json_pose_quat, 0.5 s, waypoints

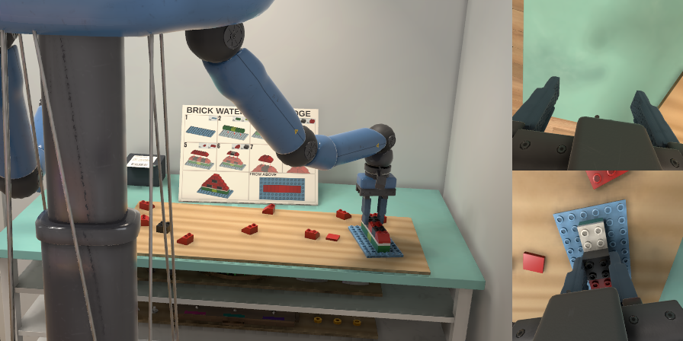R 449 -642 63, 0 0 -100, 8 -100 0, 30. L 507 195 113, 0 0 -100, 0 -100 0, 94. Base. Camera -1308 -228 767, 95 -5 -31, -4 -100 4
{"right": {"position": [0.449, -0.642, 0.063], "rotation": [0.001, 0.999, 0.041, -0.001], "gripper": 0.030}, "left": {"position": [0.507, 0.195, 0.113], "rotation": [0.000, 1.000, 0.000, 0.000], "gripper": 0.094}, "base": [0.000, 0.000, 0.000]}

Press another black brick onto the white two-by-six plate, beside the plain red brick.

{"right": {"position": [0.449, -0.642, 0.050], "rotation": [0.000, 0.999, 0.041, -0.001], "gripper": 0.001}, "left": {"position": [0.508, 0.194, 0.112]}}
